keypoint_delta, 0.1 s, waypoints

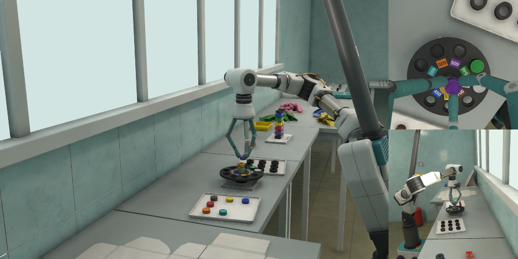R 177 433 1524, -1 100 -1, 92 0 -40, 19, tips 0 -16 198, 13 8 199, -15 9 199. Base. Camera 1361, 0 21 98, 100 2 0

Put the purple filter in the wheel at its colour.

R505528545514500495490500509t500513495i479488491m522489491 B500500500
